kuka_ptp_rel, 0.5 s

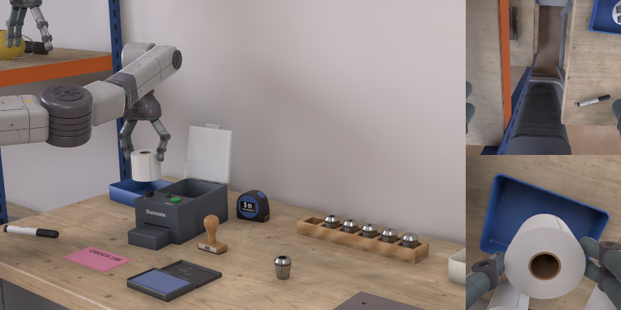R joints 93 29 -70 50 -104 101 91, 705 -241 1021, 0 0 -100, -32 95 0, 64, tips 0 -41 146, 12 40 147, -12 42 147. L joints 144 4 -124 52 -38 100 -52, 565 -2 1294, 0 0 -100, 0 -100 0, 126, tips 0 75 145, 12 -74 147, -12 -74 147. Torso joints 244. Camera -519 -1641 1484, 72 65 -25, 67 -75 -3

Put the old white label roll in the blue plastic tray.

R: PTP_REL {A1 -1.52, A2 0.19, A3 -0.30, A4 0.33, A5 -0.24, A6 -1.57, A7 0.10}
R: GRIP(49.9)
L: PTP_REL {A1 -0.06, A2 -0.05, A3 -0.02, A4 -0.12, A5 0.00, A6 0.03, A7 -0.06}
